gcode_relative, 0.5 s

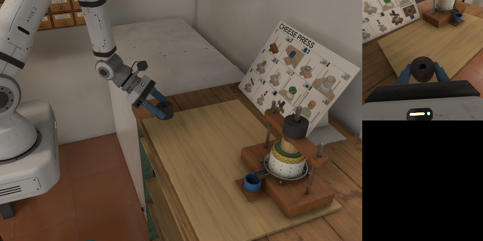R 515 85 87, 66 -44 -61, -56 -83 -1, 57. Camera 274 -793 694, 26 77 -58, 95 -33 -1

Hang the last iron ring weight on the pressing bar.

G91 G1 X50.9 Y-86.1 Z62.5 A-0.4 B0.2 C-1.2 S47.3
